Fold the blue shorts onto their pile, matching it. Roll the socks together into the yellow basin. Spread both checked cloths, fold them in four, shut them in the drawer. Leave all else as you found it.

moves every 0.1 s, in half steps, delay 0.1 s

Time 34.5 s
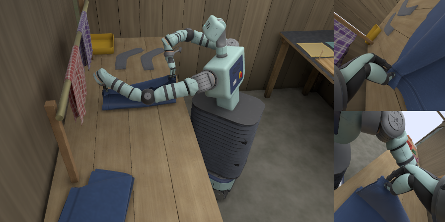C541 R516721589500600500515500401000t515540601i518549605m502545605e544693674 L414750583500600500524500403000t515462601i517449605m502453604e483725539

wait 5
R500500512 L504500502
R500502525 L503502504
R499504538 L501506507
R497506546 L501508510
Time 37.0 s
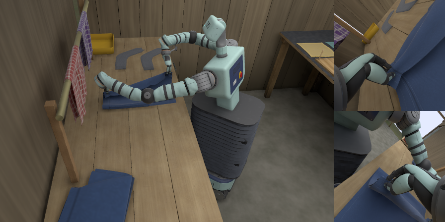C541 R511740626500600499515499401000t515540601i518549605m502545605e556710699 L412760589500600500523500403000t515462601i517449605m502454604e483728544

R501536523 L503510504
R499538522 L503510504
R500540521502502501500 L502508501
R501542519 L502508501
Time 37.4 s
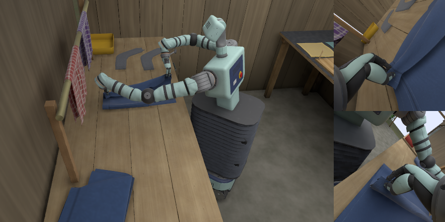C541 R511749631500600500515500401000t515540601i518549605m502545605e558715701 L412762590500600500523500403000t515462601i517449605m502454604e483729545

R502544517 L504508502
R500546516 L502508501
R499548513 L502508501
R500546512 L502508501
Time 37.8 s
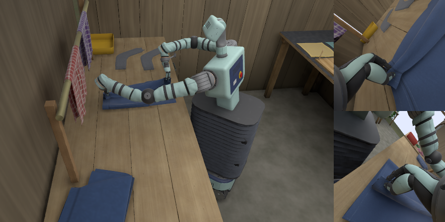C541 R510759634500600500515500401000t515540601i518549605m502545605e560722702 L412764590500600500523500403000t515462601i517449605m502454604e484729545

R502538508 L503506499
R503528506 L503504499
R504514502i498475487
hold
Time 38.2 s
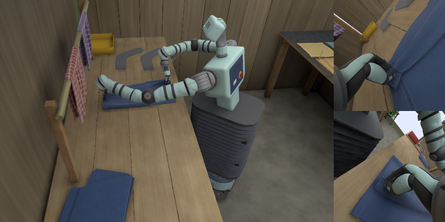C541 R511765635500600500515500401000t515540601i518549605m502545605e562726702 L412765590500600500523500403000t515462601i517449605m502454604e484730545

hold
R502500501
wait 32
R503488495 L503496499
R503474490 L503492499
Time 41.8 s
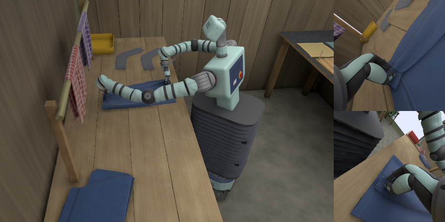C541 R511764635500600500515500401000t514540601i518549605m502544605e561725702 L412765590500600500523500403000t515462601i517449605m502454604e484730545

R504460484 L502486496
R505450478 L502484496
R506446473 L502482496
R506448473 L504482497
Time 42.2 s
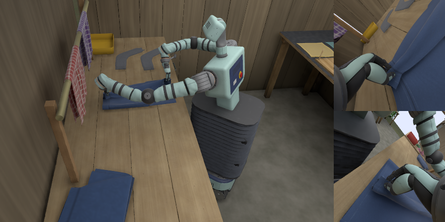C541 R511754631500600500515500401000t514540601i518549605m502544605e559719701 L412762590500600500523500403000t515462601i517449605m502454604e483729545

R507450472 L505484496
R508452470 L503484495
R508454470 L503484495
R507458467 L504484493
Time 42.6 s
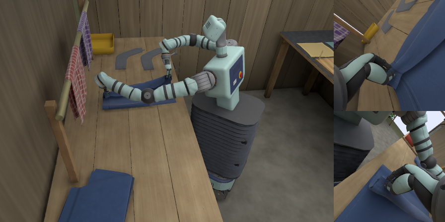C541 R512744624500600500515500401000t514540601i518549605m502544605e555712698 L412759589500600500523500403000t515462601i517449605m502454604e483728544

R507460467 L504484493
R508460465 L504482493
R507464463 L504482493
R507466463 L505484491
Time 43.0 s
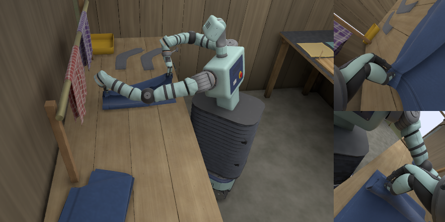C541 R513735616500600500515500401000t514540601i518549605m502544605e552706694 L413755587500600500523500403000t515462601i517449605m502454604e483726542

R507468463 L505486491
R508470461e488474477 L503484490
R509474459e487474474 L503484490
R510474457 L505484491
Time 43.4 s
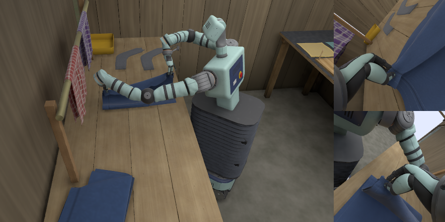C541 R514729608500600500515500401000t514540601i518549605m502544605e549700688 L413752585500600500523500403000t515462601i517449605m502454604e483725541

R509474455 L506486489
R510476453 L505486487
R509478450 L504486484
R510480448 L504484484
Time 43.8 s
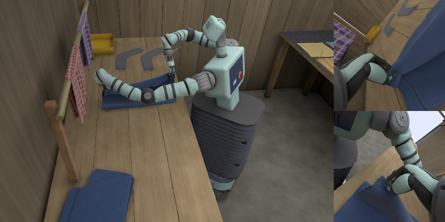C541 R515724597500600500515500401000t514540601i518549605m502544605e546696680 L413750582500600500523500403000t515462601i517449605m502454604e483724539

R511482447 L506486485
R510484448 L507486483
R508488456 L506488485
R508492470 L505492491
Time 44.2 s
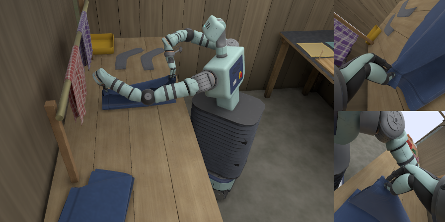C541 R517721586500600501515501401000t514540601i518549605m502544605e543692671 L414747578500600500523500403000t515462601i517449605m502454604e484724536

R506496485 L504496497
hold
hold
hold
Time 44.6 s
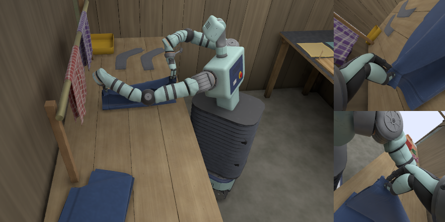C541 R517720584500600500515500401000t514540601i518549605m502544605e543692670 L414747578500600500523500403000t515462601i517449605m502454604e484723536

hold
hold
hold
hold
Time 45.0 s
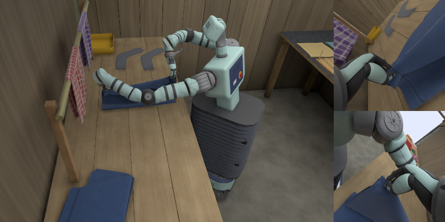C541 R517720584500600500514500401000t514540601i518549605m502544605e543692670 L414747578500600500523500403000t515462601i517449605m502454604e484723536

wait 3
R501502510 L502500501
R500506521 L502502505
R499512534 L501506510
R499516543 L501508510
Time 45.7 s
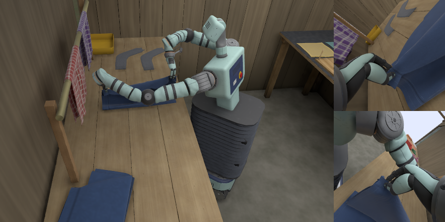C541 R517721587500600500514500401000t514540601i518549605m502544605e544694673 L414747579500600500523500403000t515462601i517449605m502454604e483724537

R498518545 L501508510
R497520542 L501510510
R497522542 L501510510
R497522542 L501510510
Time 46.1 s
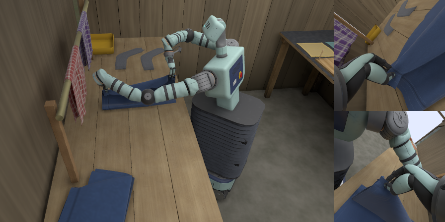C541 R515726596500600500514500401000t514540601i518549605m502544605e546698681 L414750581500600500523500403000t515462601i517449605m502454604e483725538

R497524539 L501510510
R499524536 L502510508
R499526534 L502510508
R499528534 L502510508
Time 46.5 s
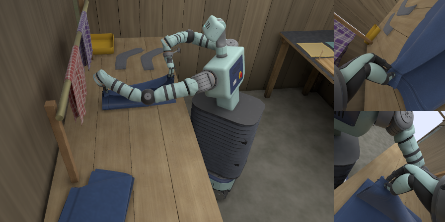C541 R514731605500600500514500401000t514540601i518549605m502544605e548703687 L413752583500600500523500403000t515462601i517449605m502454604e483726539

R499528531 L501510507
R500528530 L502512505
R500530530 L502512505
R499530527 L503512506
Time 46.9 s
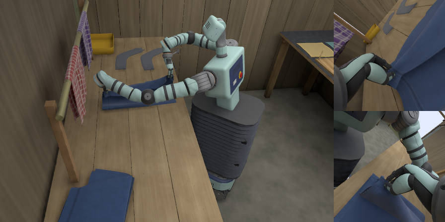C541 R514737612500600500515500401000t514540601i518549605m502544605e551708692 L413755584500600500523500403000t515462601i517449605m502454604e483727540

R500532525 L503512506
R500534525 L502512505
R500536525 L502512505
R501536523 L502512505
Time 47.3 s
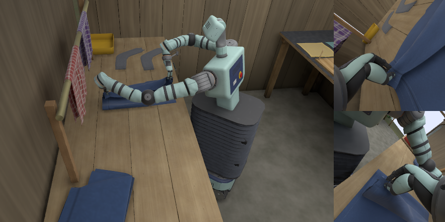C541 R513745617500600500515500401000t514540601i518549605m502544605e553713695 L413758585500600500523500403000t515462601i517449605m502454604e484728541

R500538521 L503514504
R500540521 L503514504
R500542521 L503514504
R501544519 L501516503
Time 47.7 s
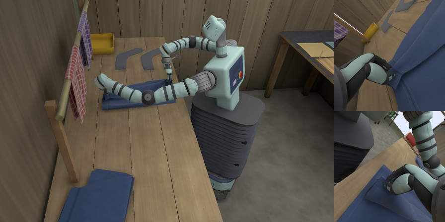C541 R513754622500600500515500401000t514540601i518549605m502544605e556719698 L413762586500600500523500403000t515462601i517449605m502454604e484730542

R502544517 L501516503
R501544514 L503514504
R500536512 L504510502
R501526507 L503508499
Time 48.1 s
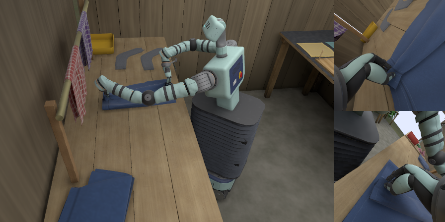C541 R512763626500600500515500401000t514540601i518549605m502544605e558725699 L413765587500600500523500403000t515462601i517449605m502454604e484731543

R503514504 L503504499
hold
hold
hold
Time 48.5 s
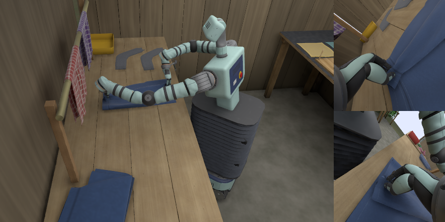C541 R512766626500600500515500401000t514540601i518549605m502544605e559726699 L413766587500600500523500403000t515462601i517449605m502454604e484731543

hold
hold
L500498500
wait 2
L503500499
hold
R502494496 L501496498
R502484492 L502492496
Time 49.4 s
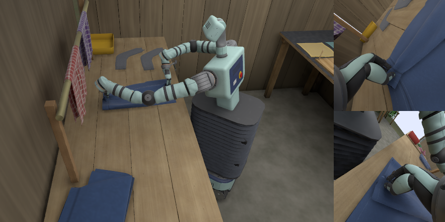C541 R512766626500600500515500401000t514540601i518549605m502544605e559726699 L413766587500600500523500403000t515462601i517449605m502454604e484731543

R502470488 L504486493
R505458482 L506482489
R505450478e486462492 L504478489
R505450475 L504476489
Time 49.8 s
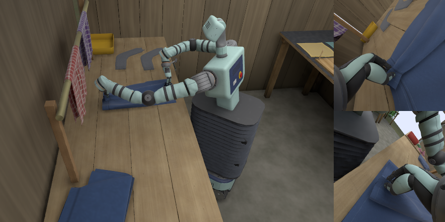C541 R513758623500600500515500401000t514540601i518549605m502544605e556720697 L413763585500600500523500403000t515462601i517449605m502454604e484730541

R505452475 L505476487
R506452473 L505480487
R504452472 L503478486
R505456471 L504478484
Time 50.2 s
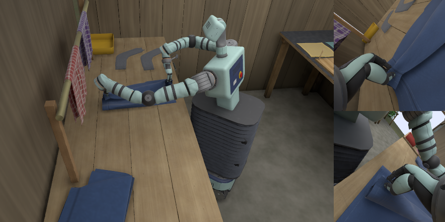C541 R513748617500600500515500401000t514540601i518549605m502544605e553712694 L413758583500600500523500403000t515462601i517449605m502454604e484728539

R506458469 L506478485
R508458470 L506478485
R506458469 L505480482
R506460469 L505480482
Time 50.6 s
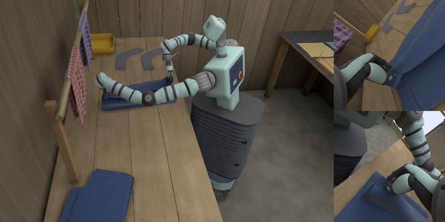C541 R514738611500600500515500401000t514540601i518549605m502544605e550706690 L414754579500600500523500403000t515462601i517449605m502454604e484727536

R507462467 L505480482
R508464465 L505480482
R508464465 L505480482
R509466464 L506480481
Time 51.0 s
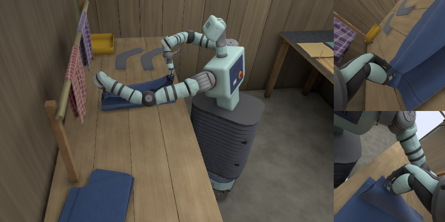C541 R515730603500600500514500401000t514540601i518549605m502544605e547700684 L414750575500600500523500403000t515462601i517449605m502454604e485725534

R508468461 L507482479
R508468461 L505482478
R509468459 L506482476
R510468457 L506480476
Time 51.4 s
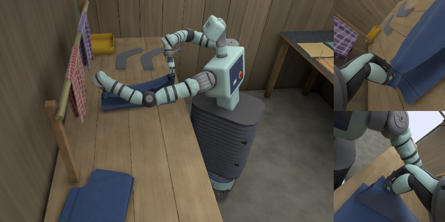C541 R516723594500600501515500401000t514540601i518549605m502544605e545694677 L415746570500600500523500403000t515462601i517449605m502454604e485723530

R509468455 L506482476
R509470455 L506482476
R510474453 L507482474
R510474453 L508482473
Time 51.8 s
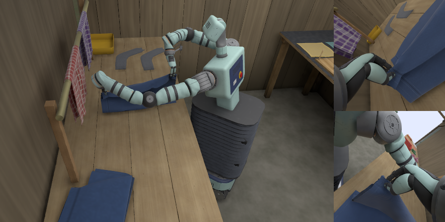C541 R517716584500600501515500401000t514540601i518549605m502544605e543689668 L416742565500600500523500403000t515462601i517449605m502454604e486721527

R510478457 L506484476
R508484468 L505488482
R506488481 L506492489
R504494493
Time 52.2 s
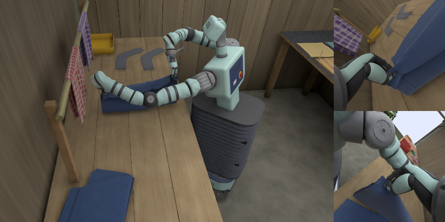C541 R518712576500600500515500401000t514540601i518549605m502544605e543686661 L417740560500600500523500403000t515462601i517449605m502454604e486720525

L503498499
hold
hold
hold
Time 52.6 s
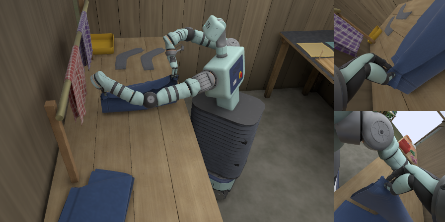C541 R518712575500600500514500401000t514540601i518549605m502544605e543686661 L417739559500600500523500403000t515462601i517449605m502454604e486720525

hold
hold
hold
hold
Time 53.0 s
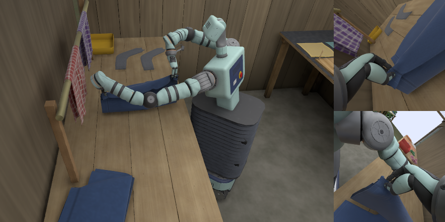C541 R518712575500600500514500401000t514540601i518549605m502544605e543686661 L417740559500600500523500403000t515462601i517449605m502454604e486720525

hold
hold
hold
hold
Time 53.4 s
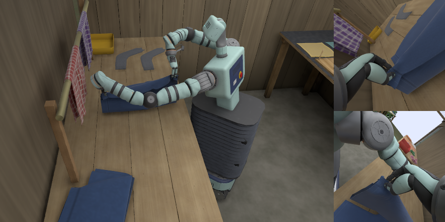C541 R518712575500600500514500401000t514540601i518549605m502544605e543686661 L417740559500600500523500403000t515462601i517449605m502454604e486720525

hold
hold
hold
hold
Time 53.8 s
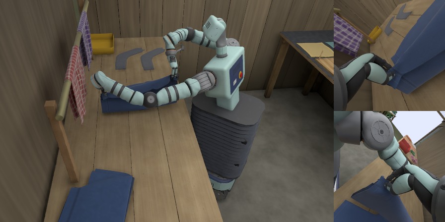C541 R518712575500600500514500401000t514540601i518549605m502544605e543686661 L417740559500600500523500403000t515462601i517449605m502454604e486720525

hold
hold
hold
hold
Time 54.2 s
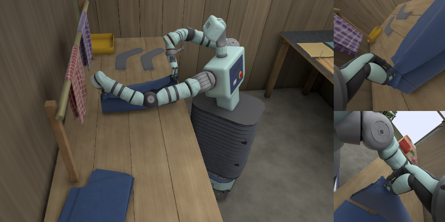C541 R518712575500600500514500401000t514540601i518549605m502544605e543686661 L417740559500600500523500403000t515462601i517449605m502454604e486720525

R502504508 L502500508
R502510517 L501504514
R498514529 L500508521
R497518535 L497510526
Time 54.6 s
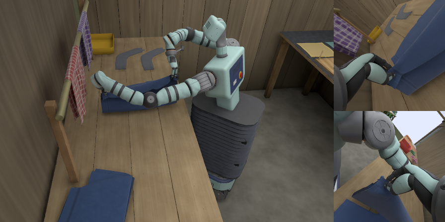C541 R518714578500600500514500401000t514540601i518549605m502544605e543688665 L416740561501600500523500403000t515462601i517449605m502454604e486721526

R499522536 L499510527
R499524536 L500510525
R499524536 L499508522
R499524536 L500510521
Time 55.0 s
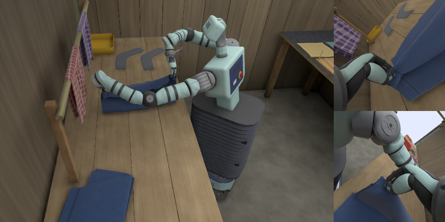C541 R517719585500600500514500401000t514540601i518549605m502544605e544692672 L415743567500600500523500403000t515462601i517449605m502454604e485722529

R499526534 L501512519
R498526533e507516529 L499512518
R498526533e509516530 L500512516
R499528531e508520527 L500512516
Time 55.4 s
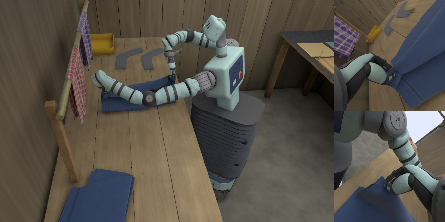C541 R516724593500600500514500401000t514540601i518549605m502544605e545696678 L415746571500600500523500403000t515462601i517449605m502454604e485723532

R499528531 L500510516
R500528532 L501510514
R499528531 L501512514
R500530530 L501512514
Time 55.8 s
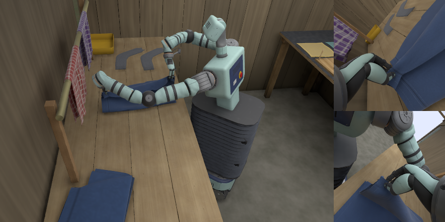C541 R515731600500600500514500401000t514540601i518549605m502544605e547701684 L414749574500600500523500403000t515462601i517449605m502454604e484725534

R500532530 L500510512
R500530530 L501512510
R498532529 L501512510
R499532527 L502512508
